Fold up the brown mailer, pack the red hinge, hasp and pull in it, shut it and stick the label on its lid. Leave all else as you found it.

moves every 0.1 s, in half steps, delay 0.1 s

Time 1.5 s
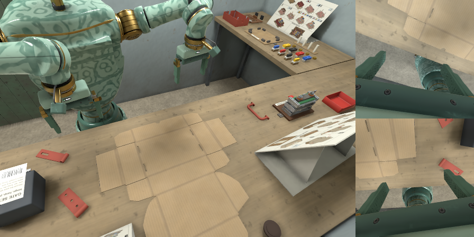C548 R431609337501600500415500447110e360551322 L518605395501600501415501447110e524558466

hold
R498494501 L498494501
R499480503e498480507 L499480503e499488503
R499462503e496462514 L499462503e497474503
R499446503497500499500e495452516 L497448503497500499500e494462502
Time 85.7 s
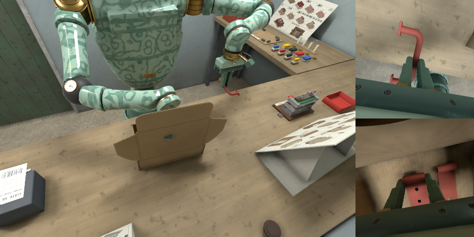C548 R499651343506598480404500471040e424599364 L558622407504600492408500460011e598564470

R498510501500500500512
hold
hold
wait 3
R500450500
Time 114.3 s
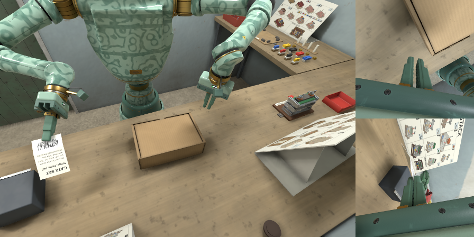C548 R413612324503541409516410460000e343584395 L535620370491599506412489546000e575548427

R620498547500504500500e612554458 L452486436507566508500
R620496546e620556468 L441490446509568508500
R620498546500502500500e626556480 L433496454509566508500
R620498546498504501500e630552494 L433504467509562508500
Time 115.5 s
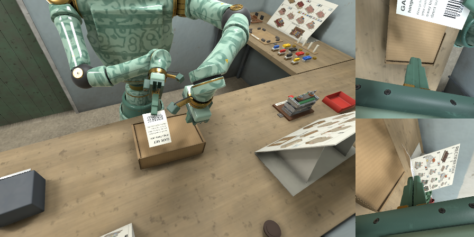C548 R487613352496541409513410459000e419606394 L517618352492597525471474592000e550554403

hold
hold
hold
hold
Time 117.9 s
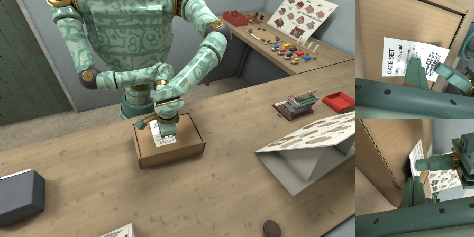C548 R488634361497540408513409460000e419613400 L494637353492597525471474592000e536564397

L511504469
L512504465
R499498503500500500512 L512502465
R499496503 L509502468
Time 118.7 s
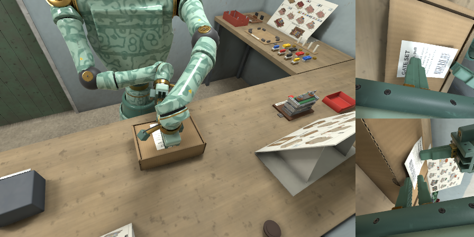C548 R488632362497540408513409460012e419614401 L497637343492596526471473592000e526568395

R491496526
R489496531
R487494525
R479490507503500501500
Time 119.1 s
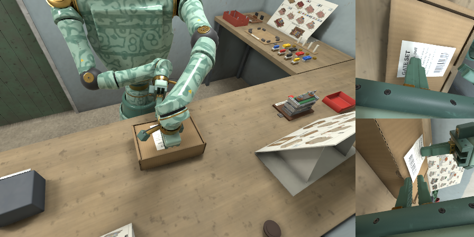C548 R486631367497540408513409460012e418617404 L497637343492596525471474592000e525568395

R467482488508500504508 L500502500
R447472471514502506500e459500484 L501490502
R428464460519502507523e447498479 L498476507497500499510
R416462454521500506500e439498480 L492468528491500497509
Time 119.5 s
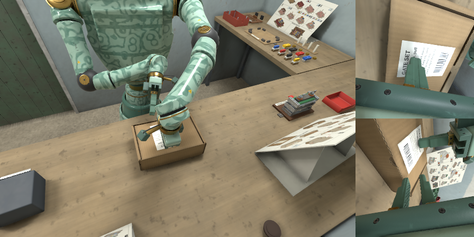C548 R479628366496545411515412455020e412619403 L497637343492596525471474592000e526567395

R411466453521500506510e438500484 L485470551481500493506
R413470452517502507500e441496485 L480486569474498491500
R418474455512502505505e440492484 L480502574472500492500
R424480459507502502500e438486482 L486516553475500493500
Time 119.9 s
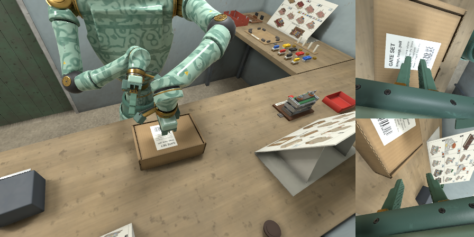C548 R462620356494557418519420443045e399618399 L494632351497599513470487594016e540559399

R436488464 L493526523479500494500
R461494477 L498528507489500497500
L499526503
R500500500 L501518502
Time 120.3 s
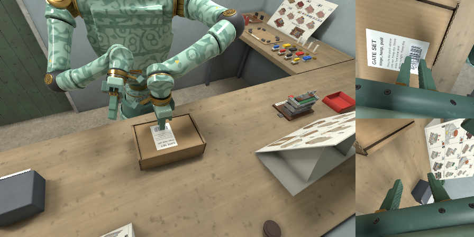C548 R449617349493560420519422440050e388615396 L492636358501600498470503595016e545557401

L500510500
L500506500
hold
hold
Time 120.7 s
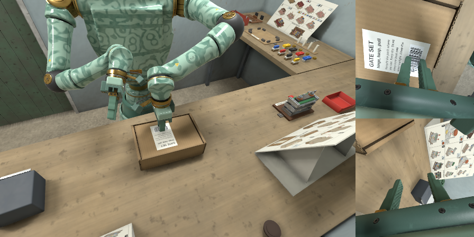C548 R449617349493559420519422440050e387615396 L492638358501600497470503595016e545559401

R500500500
L500500500500500500503
L500468500
L506432500500500500507
L525416511503500501500
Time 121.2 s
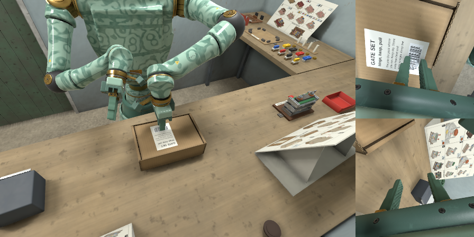C548 R449618349493560420519422440050e388615396 L492634358501600497470503595026e545557401

L547426523504500501508
L570446534507500502500
L584462540509500503508
L590472545511500503500
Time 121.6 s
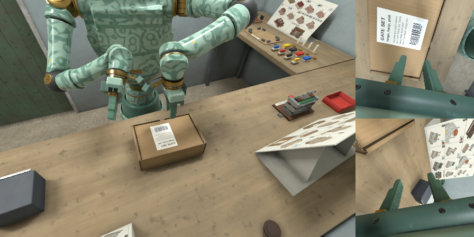C548 R449617349493559420519422440050e387615396 L503620363500600500470500595042e554548407

L591472547511500501508e563486558
L591472547509500501500e560486563
L585474542509500501500e553490561
L555484527e531494538
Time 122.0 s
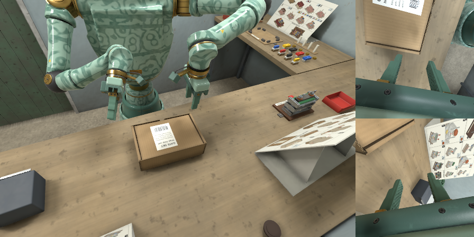C548 R449617349493559420519422440050e388615396 L521614372498600506469494595050e568546420

L521494512
hold
L500500500
hold
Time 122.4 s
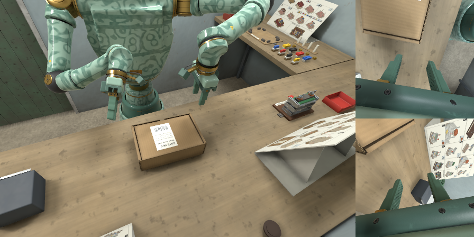C548 R448617349493559420519422440050e388616396 L526613375498600508470492595050e572545425

hold
hold
hold
hold
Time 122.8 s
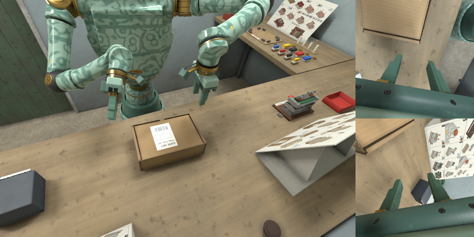C548 R449617349493559420519422440050e388616396 L526613375498600508470492595050e572545425

hold
hold
hold
hold
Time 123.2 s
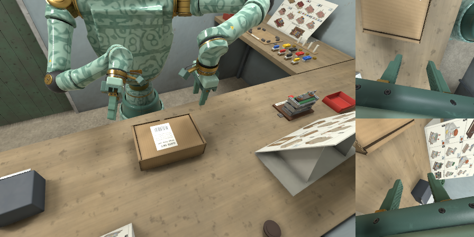C548 R449617349493559420519422440050e388616396 L526613375498600508470492595050e572545425

done
